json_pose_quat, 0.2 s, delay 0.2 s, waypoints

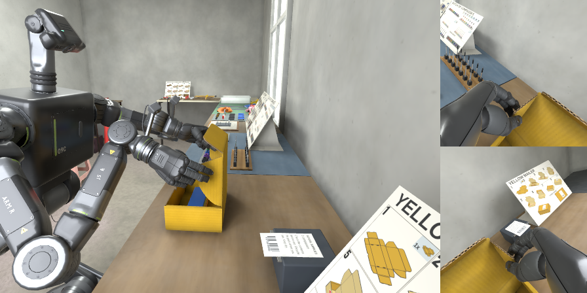R 547 -121 171, 71 46 -53, 54 -84 0, 0, tips 16 41 124, 24 57 126, 6 55 124, -10 42 56, -22 42 51. L 545 116 171, 72 -45 -53, -53 -85 0, 0, tips 16 -39 125, 24 -56 126, 6 -53 124, -10 -43 56, -22 -42 51. Base. Camera 644 -730 421, -9 96 -28, 100 10 0
{"right": {"position": [0.547, -0.121, 0.171], "rotation": [0.135, -0.840, -0.248, -0.464], "gripper": 0.000, "thumb": [0.016, 0.041, 0.124], "index": [0.024, 0.057, 0.126], "middle": [0.006, 0.055, 0.124], "ring": [-0.010, 0.042, 0.056], "little": [-0.022, 0.042, 0.051]}, "left": {"position": [0.545, 0.116, 0.171], "rotation": [0.132, 0.841, -0.242, 0.465], "gripper": 0.000, "thumb": [0.016, -0.039, 0.125], "index": [0.024, -0.056, 0.126], "middle": [0.006, -0.053, 0.124], "ring": [-0.010, -0.043, 0.056], "little": [-0.022, -0.042, 0.051]}, "base": [0.000, 0.000, 0.000]}

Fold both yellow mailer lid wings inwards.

{"right": {"position": [0.548, -0.103, 0.170], "rotation": [0.133, -0.841, -0.245, -0.464], "gripper": 0.001, "thumb": [0.016, 0.050, 0.120], "index": [0.023, 0.051, 0.124], "middle": [0.006, 0.052, 0.123], "ring": [-0.011, 0.043, 0.056]}, "left": {"position": [0.547, 0.099, 0.170], "rotation": [0.131, 0.843, -0.239, 0.465], "thumb": [0.015, -0.049, 0.122], "index": [0.022, -0.048, 0.123], "middle": [0.006, -0.050, 0.122]}}
